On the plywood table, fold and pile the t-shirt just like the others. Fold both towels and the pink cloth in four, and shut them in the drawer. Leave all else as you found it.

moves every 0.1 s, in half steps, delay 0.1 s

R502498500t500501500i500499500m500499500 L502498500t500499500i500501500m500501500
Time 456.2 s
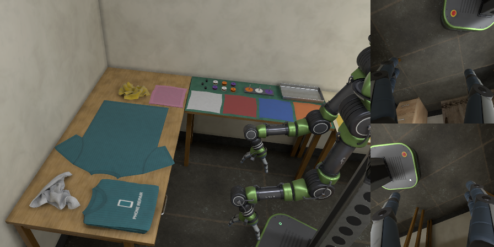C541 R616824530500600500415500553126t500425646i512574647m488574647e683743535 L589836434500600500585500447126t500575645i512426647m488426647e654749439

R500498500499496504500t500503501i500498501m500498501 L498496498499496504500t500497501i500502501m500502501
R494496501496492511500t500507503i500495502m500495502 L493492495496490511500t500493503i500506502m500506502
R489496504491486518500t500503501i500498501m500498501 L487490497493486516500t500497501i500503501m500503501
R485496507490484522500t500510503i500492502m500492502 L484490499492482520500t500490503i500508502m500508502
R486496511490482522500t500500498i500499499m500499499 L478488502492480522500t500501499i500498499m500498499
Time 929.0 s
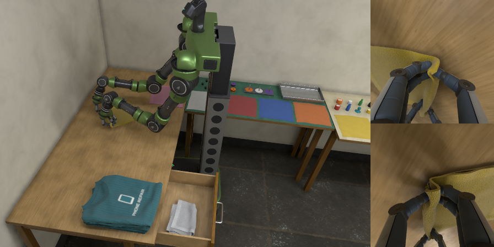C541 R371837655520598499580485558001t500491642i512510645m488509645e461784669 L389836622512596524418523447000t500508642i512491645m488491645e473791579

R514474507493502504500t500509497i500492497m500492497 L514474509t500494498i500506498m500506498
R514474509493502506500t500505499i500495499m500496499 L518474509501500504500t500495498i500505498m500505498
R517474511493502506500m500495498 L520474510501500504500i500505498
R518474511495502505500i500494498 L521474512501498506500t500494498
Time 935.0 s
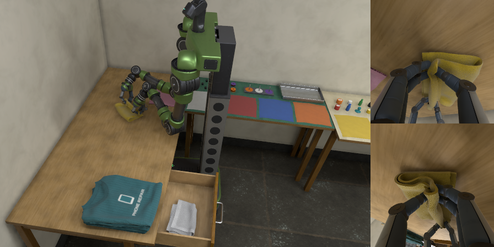C541 R406834682496592462579526555008t500487644i512513646m488513646e501799677 L432834654487596525421505439009t500513644i512487646m488487646e497798580

R509500502510496488500t500490502 L509496502507502493500t500509501m500494500
R509500504510496488500t500488501i500507500m500507500 L509496502507502493500t500511501i500494500m500494500
R507498505510496488500t500495500i500504500 L507496503507502493500t500508500m500497500
R507498505510496488500t500496500i500506500m500505500 L507498503507504493500i500495500m500495500
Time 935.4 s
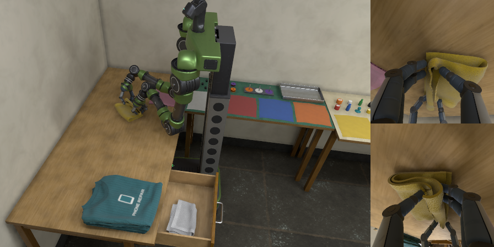C541 R408834683502594467580518558030t500474646i512521646m488522647e499799677 L433833655492596528421511440028t500525646i512480647m488480647e497798579

R507496505508496490500i500505500m500505500 L507498503505504493500i500495500m500495500
R509496504508496490500t500496500i500506500m500506500 L509498502505504493500t500502500i500494500m500494500
R509496504508494490500m500504500 L509496502505502493500t500503500i500495500m500495500
R507496505510494488500t500494500i500506500m500506500 L509496502507502493500t500505500i500495500m500495500
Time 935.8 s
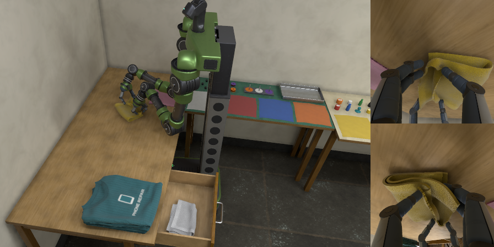C541 R409834684509596472579511560040t500471646i512528646m488528647e496799678 L434833656496595531420516442038t500528646i512474647m488473647e497798579

R507496505510496488500t500497500i500504500m500503500 L509496502507502493500t500505500i500496500
R507496505510496488500t500494500i500507500m500506500 L509496502507502494500t500507500i500495500m500495500
R507496505510496488500t500497500i500504500m500504500 L509494502507502494500i500496500
R507496505510496490500t500493500i500507500m500507500 L508494500507502493500t500508499i500494500m500494500
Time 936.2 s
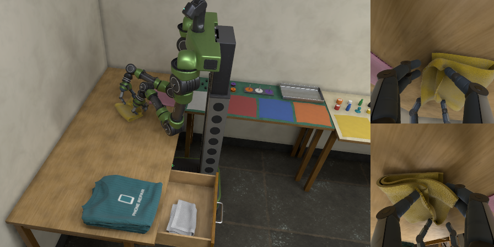C541 R410833685516596477578502563052t500465646i512534646m488533647e494798678 L435832656500594535420521443050t500535646i512468647m488468647e497798578

R507494503510496490500 L506496501507502493500
Rt500495500m500504500
Rt500498500 L504498499502502498500t500502500
R502498500
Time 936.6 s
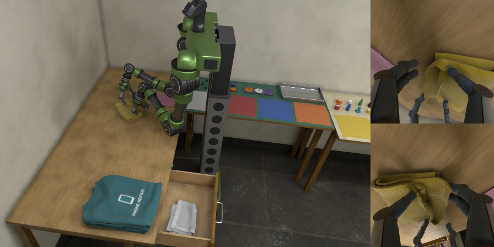C541 R411833685520596481577496564061t500460646i512538646m488538647e492798679 L436832657503593537421525444059t500541645i512464647m488464647e497798578

Lt500500501
Lt500499501
Lt500498501
R504498501 L502500502t500497500
R509500504 L507500505
R514500507 L512500508t500498500
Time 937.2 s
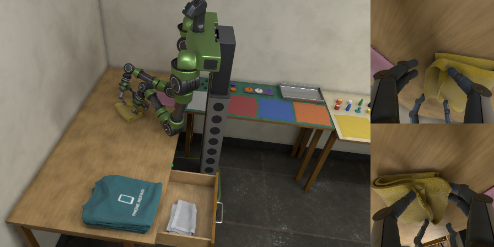C541 R411833686521596482577496564062t500459646i512539646m488539647e492798679 L436832657504593537420525445058t500539646i512464647m488464647e497798578

R518500511 L517500511t500498500
R521500514t500501500 L519500513t500498500
R524500516 L521500514
R526498519t500501499 L524500518
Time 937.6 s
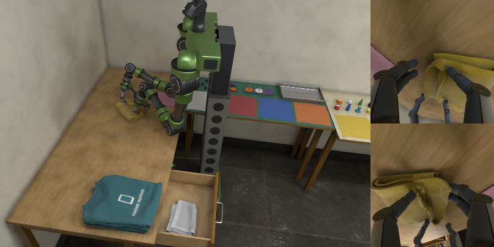C541 R413833688521596481577496564062t500459646i512539646m488539647e494798679 L439832659504593537420525445056t500537646i512464647m488464647e497798579

R529498521 L528498519
R531498522 L528496519
R531496522 L528492519
R531490522 L524486518
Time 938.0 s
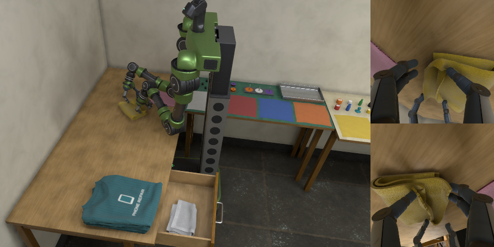C541 R418833691521596481577496564061t500460645i512539646m488539647e497799678 L443832662504593537420525445056t500537646i512464647m488464647e498798580

R526484519 L521478514
R522476516t500500501 L517470511
R518468511 L514464507
R514462507 L509462506t500501500
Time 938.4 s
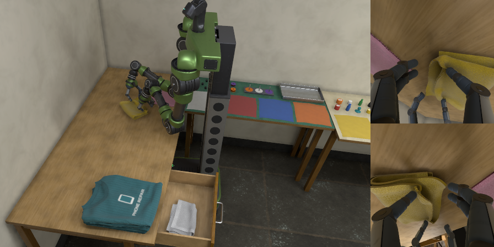C541 R422831695521596482577496564061t500460645i512539646m488539647e498799679 L446829664504593537420525445055t500537646i512464647m488464647e498798582

R511458504 L509464504
R507460503 L507466503
R504462501 L504468501
R504466501 L504468499
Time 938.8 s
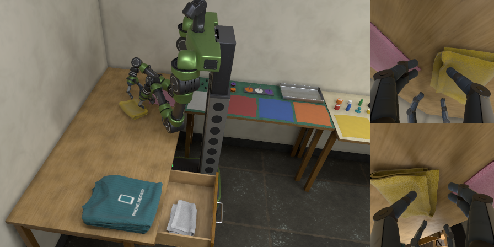C541 R423824696521596482577496564061t500460646i512539646m488539647e497799679 L447823665504593537420525445056t500537646i512464647m488464647e497797583

R504468501 L502470500
R502472500 L504474499
R502474500 L502478500
R502480498 L502484500
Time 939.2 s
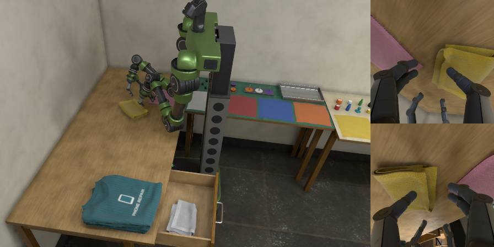C541 R423820696521596482577496564061t500460646i512539646m488539647e496798680 L447819666504593537420525445056t500537646i512464647m488464647e496796585

L502490498
hold
hold
hold
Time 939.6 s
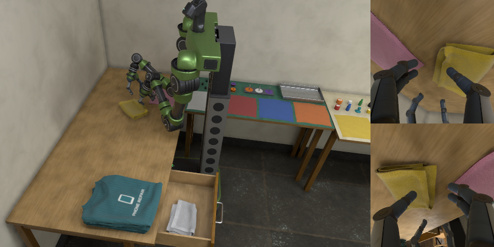C541 R423818696521596482577496564061t500460646i512539646m488539647e495798681 L447817666504593537420525445056t500537646i512464647m488464647e496796585

R494498493502498500500 L493498493
R485500487504498499500t500501500i500499500m500499500 L485500489498498498500t500499500
R477500478506498499500 L476500484
R470500473508498498500 L469500480495498497500
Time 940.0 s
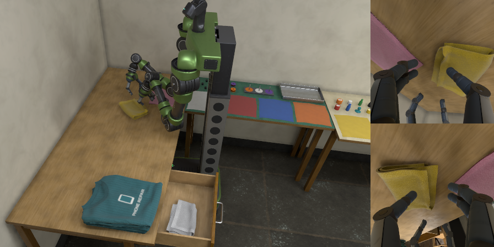C541 R422818695521596483576494565060t500461646i512538646m488538647e494798680 L445817664504593536421525444056t500537646i512464647m488464647e495796585

R465500468510496498500t500504499i500497500m500497500 L465502477495498497500
R462500465510496498500t500501500i500499500m500499500 L462502473493496497500t500499500i500501500m500501500
R460502463512494498500t500504500i500497500m500496500 L460506471493496497500
R460504461512494500500t500501500i500499500m500499500 L457506470491496498500
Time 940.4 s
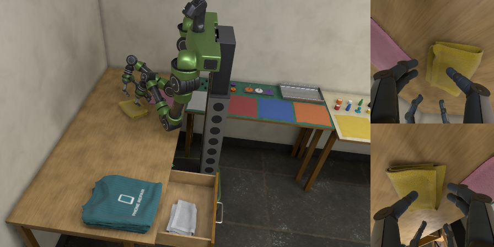C541 R416818690523597488575490566057t500463646i512537646m488537647e491797680 L440818661505594534422525442055t500536646i512464647m488464647e494796586

R458504462514494499500 L457508470491496498500
R459508459514494499500t500501500m500499500 L457510470491496498500t500499500i500501500m500501500
R458508462514496499500t500501500i500499500 L459512470491496498500
R460510461514496499500i500499500 L461514469491496498500
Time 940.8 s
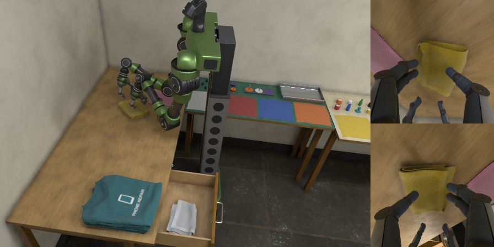C541 R408820684524597497572484567054t500465646i512536647m488535647e485796678 L432820656506596529424523439053t500536646i512465647m488465647e490795587

R462510463512496498500i500498500 L463514469493496497500
R464512464510496498500 L465516470493498497500
R469516468506496499500 L468520472496498499500
R472522471504498501500 L472524473
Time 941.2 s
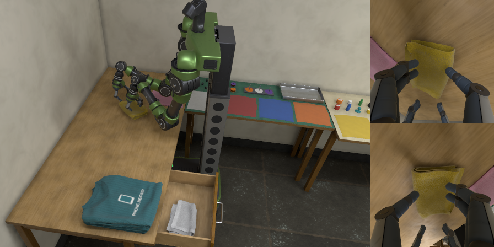C541 R402822678526596504570478568053t500465646i512534647m488535647e480794676 L426822651508597525425522437053t500535646i512465647m488465647e487794586

R474526475 L477526476
R479528478 L481528477
R482526481 L484526481
R487522484 L487522484
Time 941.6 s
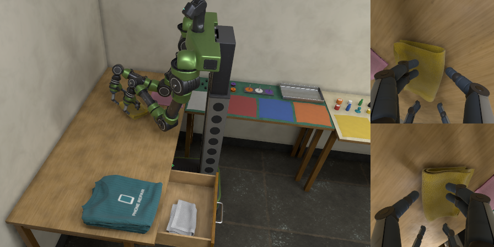C541 R399826675526597505570478568053t500465646i512534647m488535647e479794675 L422826648507597525426522437053t500535646i512465647m488465647e487795585

R492514489 L492514489
hold
hold
R502500498
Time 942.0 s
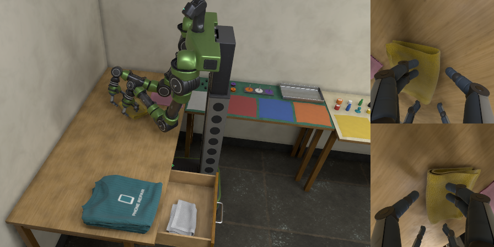C541 R397829674525597505570478568053t500465646i512534647m488535647e478793674 L421829647507597525426522437053t500535646i512465647m488465647e487795584

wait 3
R502502502 L504502499
R505504503500500498500 L504506499502500502500
R506510507498500498500 L504512499
R506512509 L504514497
